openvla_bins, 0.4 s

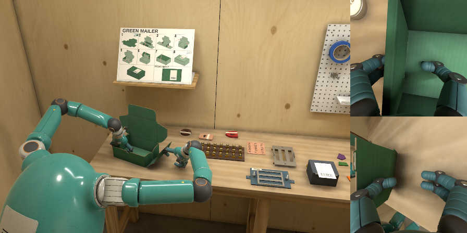R -19 227 1691, -48 34 81, 75 64 18, 46, tips 0 -32 129, 12 31 131, -12 31 131. L -296 196 1838, 9 64 76, 89 29 -35, 45, tips 0 32 129, 12 -30 130, -12 -31 131. Base. Camera 1863, -2 -88 -47

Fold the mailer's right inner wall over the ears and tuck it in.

96 111 143 143 113 138 93 128 128 128 128 128 128 128 128 128 128 128 128 128 128 128 119 128 128 128 128 128 128 128 128 128 128 128 128
